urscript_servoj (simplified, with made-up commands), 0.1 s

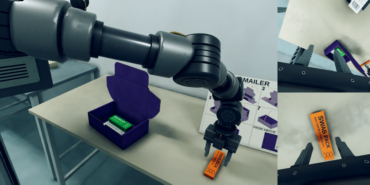R joints 79 32 -123 49 -53 17 -81, 605 -440 38, 0 0 -100, 30 -96 0, 62. L joints 124 54 -113 134 -70 20 36, 393 290 345, 0 -17 -99, 71 -70 12, 54. Torso joints 837. Base. Camera 66 -697 567, 50 74 -45, 83 -56 2
right: servoj([1.3870, 0.5503, -2.1536, 0.8545, -0.9322, 0.2928, -1.4208])
right: rq_move(112)
left: servoj([2.1653, 0.9493, -1.9639, 2.3459, -1.2295, 0.3459, 0.6272])
left: rq_move(130)
set_torso([0.837])
set_base([0.000, 0.000, 0.0000])

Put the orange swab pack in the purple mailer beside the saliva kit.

right: servoj([1.3864, 0.5501, -2.1538, 0.8531, -0.9315, 0.2939, -1.4216])
left: servoj([2.1664, 0.9474, -1.9628, 2.3470, -1.2301, 0.3459, 0.6291])
